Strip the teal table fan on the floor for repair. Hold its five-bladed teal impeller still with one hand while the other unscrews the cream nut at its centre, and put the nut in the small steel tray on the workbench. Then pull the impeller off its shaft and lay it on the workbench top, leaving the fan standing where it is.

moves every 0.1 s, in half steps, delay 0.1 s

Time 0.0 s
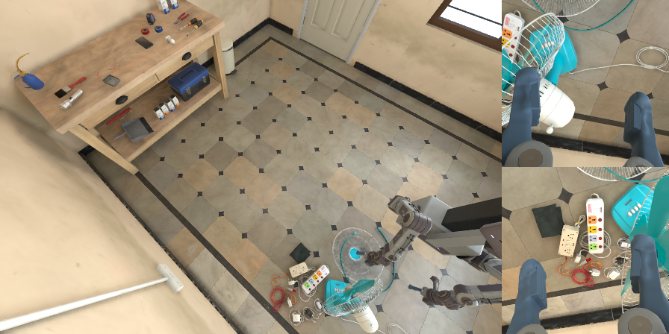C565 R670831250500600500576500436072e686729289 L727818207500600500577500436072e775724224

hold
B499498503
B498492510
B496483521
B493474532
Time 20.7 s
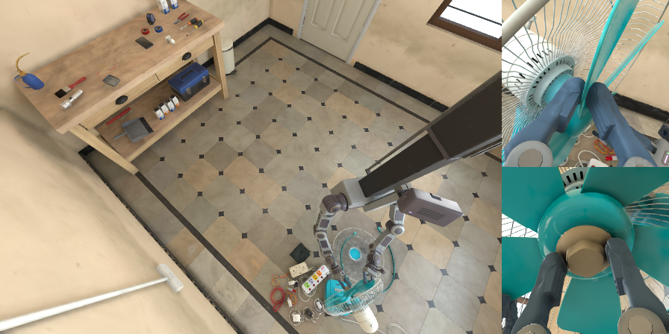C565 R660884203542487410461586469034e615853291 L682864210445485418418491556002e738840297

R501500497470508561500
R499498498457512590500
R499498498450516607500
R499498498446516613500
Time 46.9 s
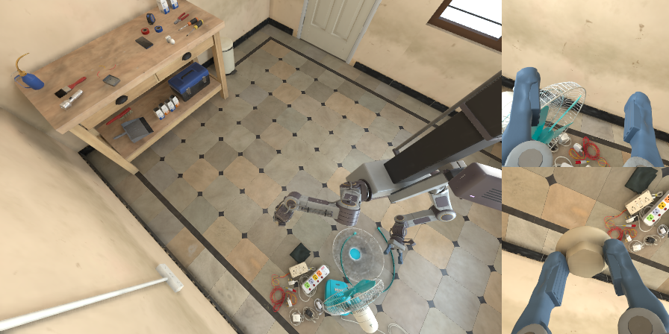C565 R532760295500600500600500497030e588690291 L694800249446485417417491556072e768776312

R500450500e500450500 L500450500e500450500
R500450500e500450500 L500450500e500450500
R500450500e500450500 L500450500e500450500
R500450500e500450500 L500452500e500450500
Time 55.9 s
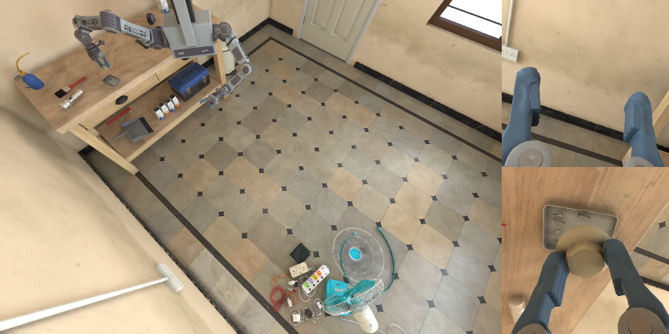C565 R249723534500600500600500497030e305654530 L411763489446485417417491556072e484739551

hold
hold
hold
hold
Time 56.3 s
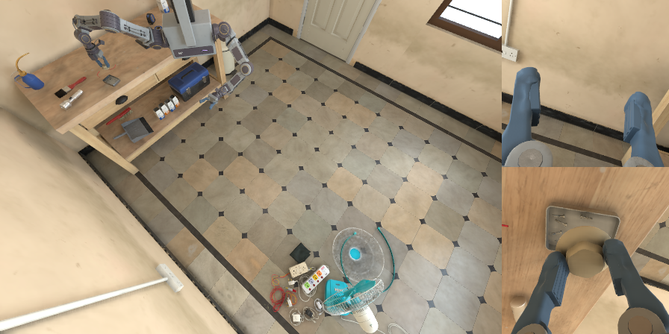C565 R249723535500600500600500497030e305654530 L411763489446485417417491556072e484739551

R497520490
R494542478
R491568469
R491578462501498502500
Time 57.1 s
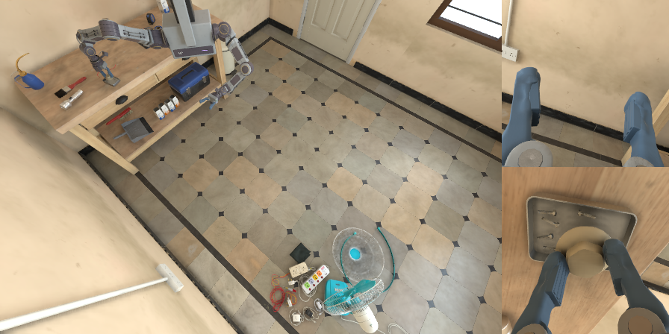C565 R247740528500600500600500498030e301662525 L411763489446485417417491556072e484739551

R497530495
R496524493
R497518495
R498514496
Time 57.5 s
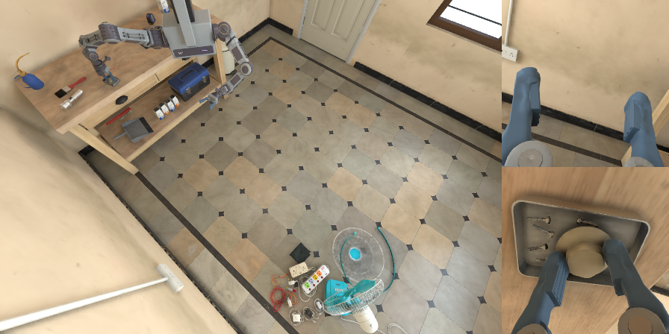C565 R247746527500600500600500497030e299665524 L411763489446485417417491556072e484739551

hold
hold
hold
Re501492506
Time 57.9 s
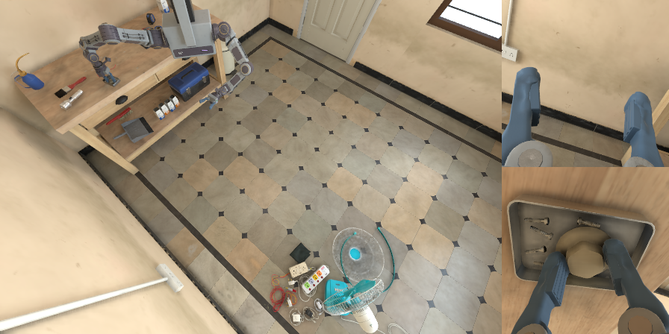C565 R246747527501600500600499497030e298666524 L411763489446485417417491556072e484739551

Re500476522
Re497462539
Re493456550
Re490460556
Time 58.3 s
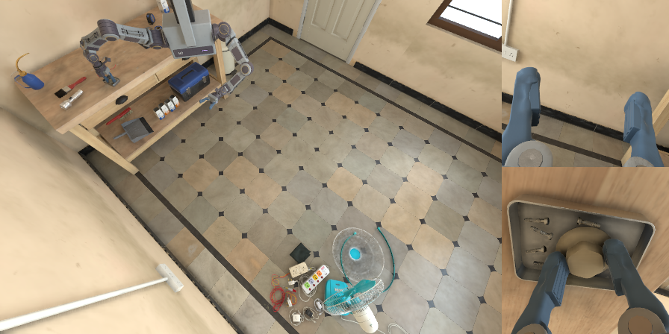C565 R246747527500600501600500497030e298662527 L411763489446485417417491556072e484739551

Re487466560
Re483472562
R503504501500500500516e483480553
R503502501e491490531
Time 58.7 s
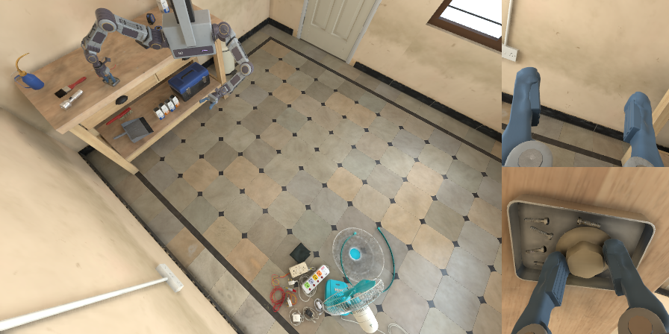C565 R246747526500600500600500497030e296656537 L411763489446485417418491556072e484739551

R503500501e498498510
R503498501e503500496
R500490500e507496492
R501468497e518488491
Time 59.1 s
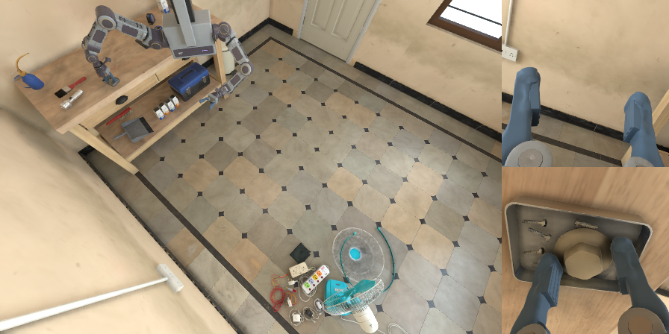C565 R247747527500600501600500497046e295654541 L411763489446485417417491556072e484739551

R514452491499494503500e540478481
R543450475500484509500e568466467
R573458453499474516500
R595466440501466520500
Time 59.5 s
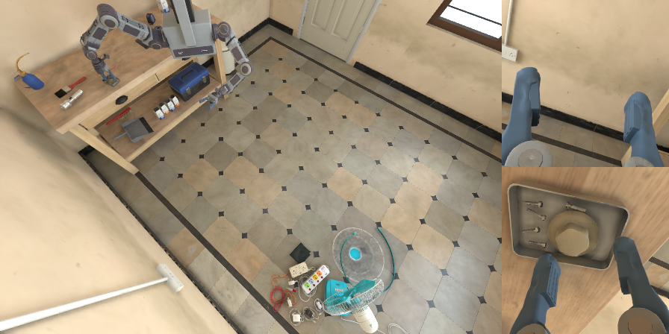C565 R251739524496600500600504503046e302651537 L411763489446485417417491556072e484739551

R604472434502462521500
R608476434502462523500
R608476434502462523500
R607476432502462521500
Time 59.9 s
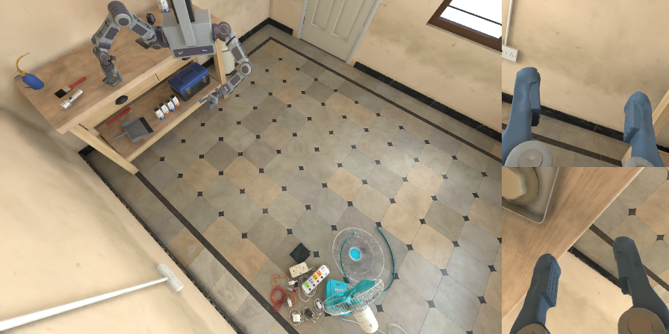C565 R269734512482598498595518525046e323645531 L411763489446485417417491556072e484739552

R605476433502462521500
R604480434500460522500e615502517
R598488441501460524500e605510520
R587504451500462522500e587512518
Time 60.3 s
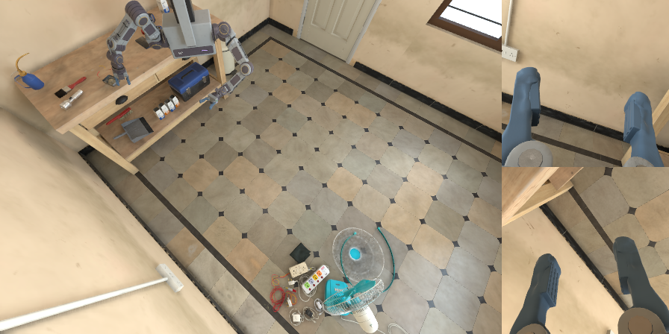C565 R287730500469595493583531546046e346644530 L411763489446485417417491556072e484739551

R573524462502462521500e562514512
R557548476502462521500e536514500
R543570488501462524500e515516486
R531590500501462524500e496522464
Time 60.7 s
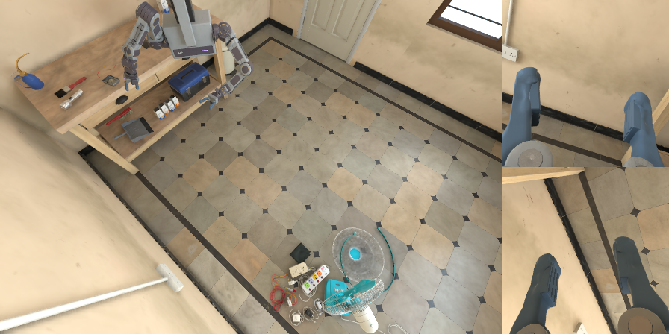C565 R300735494459590485565541564046e359646533 L411763489446485417417491556072e484739551

R521602507500460522500e481534443
R517610512500460522500e475552426
R514612515500460522500e478576413
R514614515501462524500e495604411
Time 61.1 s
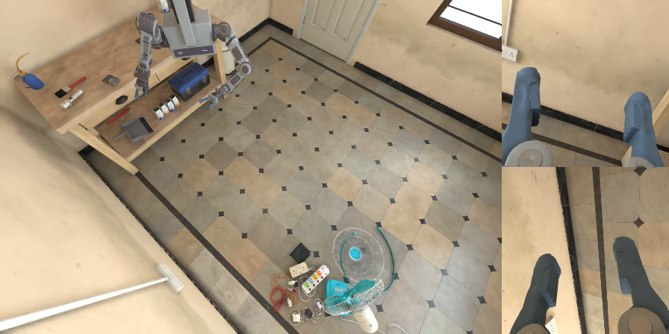C565 R304754495451583475541548577046e357652524 L411763489446485417417491556072e484739552

R516614514501462524500e511630417
R516616514500462522500e519652429
R517616516500462522480e519664444
R517618516500462522500e515674462
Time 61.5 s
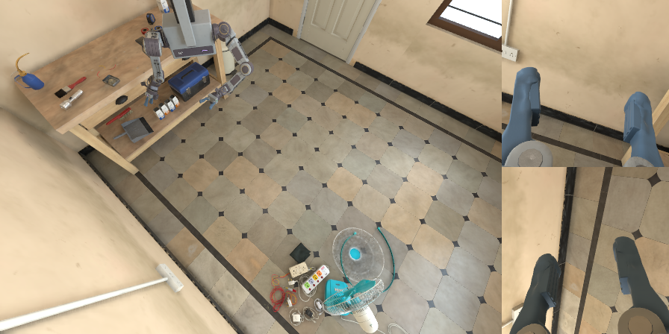C565 R306774497446576463515552584046e358673509 L411763489446485417417491556072e484739551

R517618516500462522500e513680485
R517618516500462522500e507678505
R518616518498460523500e501674524
R516616519499462525500e492662539
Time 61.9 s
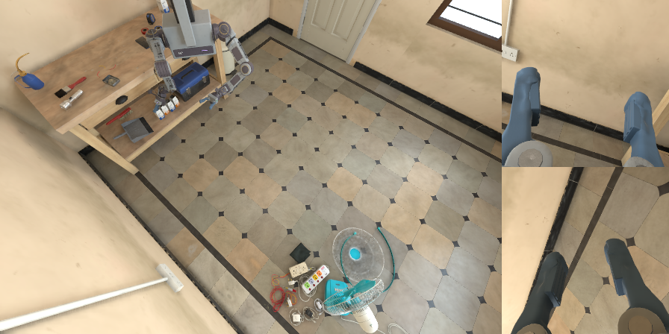C565 R309795500447569451487551585028e360704504 L411763489446485417417491556072e484739551

R513614518499462525500e494652556
R512614516499462525500e497638572
R514614515501460524500
R515614517501462524500
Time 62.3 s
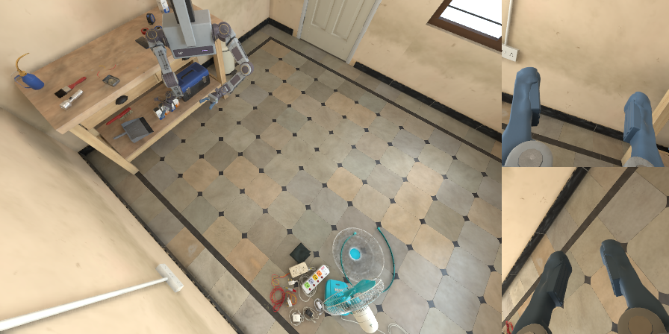C565 R312813502449561440463548580026e359731513 L411763489446485417417491556072e484739551

R514606515500464522500
R511588514500470518500
R509564509501478511500
R504534505501486506500
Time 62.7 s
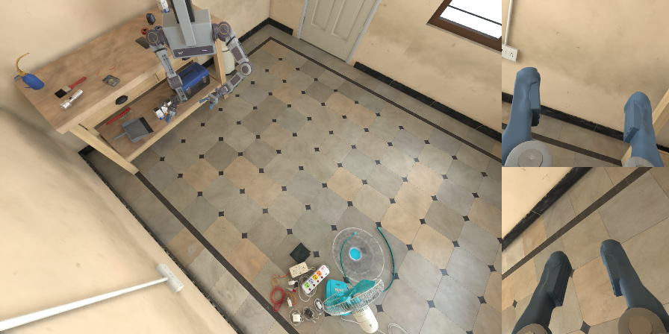C565 R315834505456555429439541568026e357750530 L411763489446485417417491556072e484739551

R502514499
hold
hold
hold
B501501500
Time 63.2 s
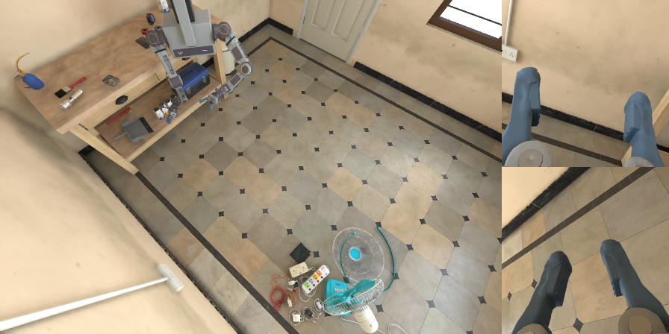C565 R315836506458554427436539566026e355754535 L411763489446485417417491556072e484739551

B503503500
B507506500
B511509500
B516512500
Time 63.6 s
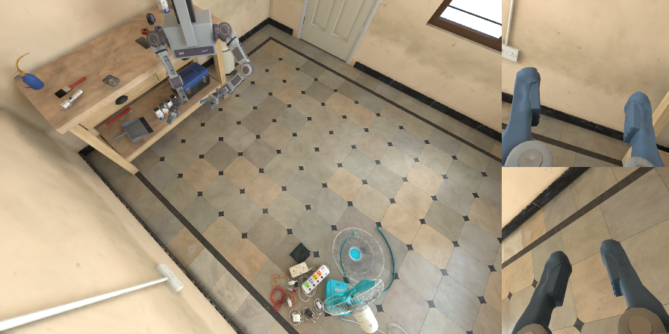C565 R317836504458554427436539566026e357754534 L413763488446485417417491556072e485739550

B520516500
B524520500
B528523500
B532525500
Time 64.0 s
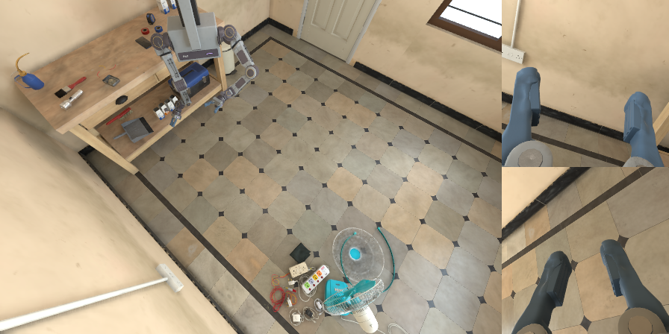C565 R326836496458554427436539566026e365754527 L422763480446485417417491556072e493739544

B535528500
B538531500
B541533500
B544536500
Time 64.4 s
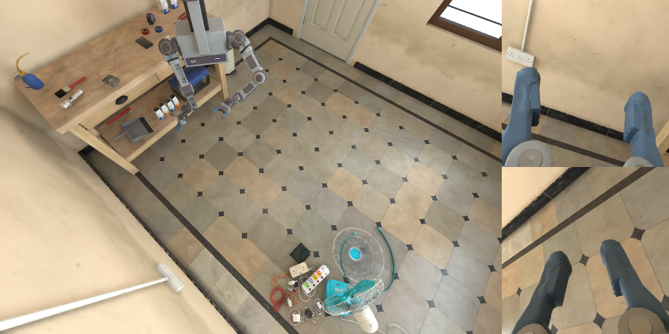C565 R341836483458554427436539566026e379754515 L437763467446485417417491556072e508739531

B547538500
B549540501
B551541501
B553543500
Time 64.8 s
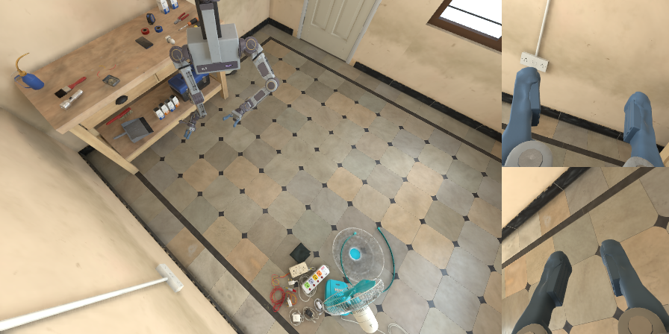C565 R362836466459554427436539566026e399754498 L458763450446485417417491556072e528739514

R500500500 B555544500
B556545500
B557546500
B558547500
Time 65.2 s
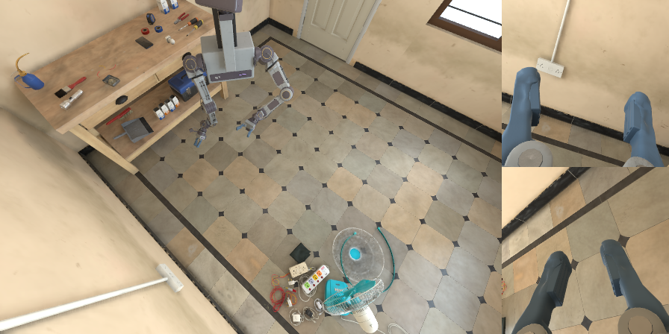C565 R385836446459554427436539566026e422754478 L481763430446485417417491556072e551739495

B558547500
B558547500
B557547500
B557546500
